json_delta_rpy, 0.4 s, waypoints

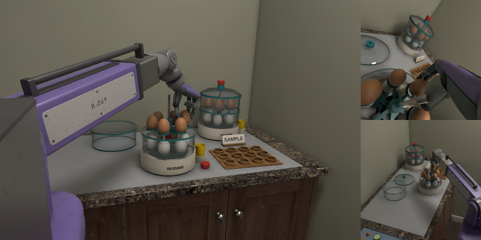R 516 -468 186, 0 0 -100, 42 -91 0, 36, tips 16 18 122, 24 69 123, 6 69 123, -8 29 64, -17 31 57. Base. Camera -388 -167 440, 92 -29 -27, -29 -96 3

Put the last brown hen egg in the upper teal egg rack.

{"arm": {"position": {"x": 0.2, "y": -2.1, "z": -12.1}, "rotation": {"roll": 0.2, "pitch": -0.4, "yaw": 0.0}, "grip": 0.22, "thumb": {"thumb_x": 1.0, "thumb_y": 10.1, "thumb_z": -1.6}, "index": {"index_x": -1.0, "index_y": -5.1, "index_z": -1.3}, "middle": {"middle_x": -0.2, "middle_y": -5.1, "middle_z": -1.5}, "ring": {"ring_x": -0.3, "ring_y": 0.3, "ring_z": -1.5}, "little": {"little_x": 0.6, "little_y": 0.0, "little_z": 0.9}}}
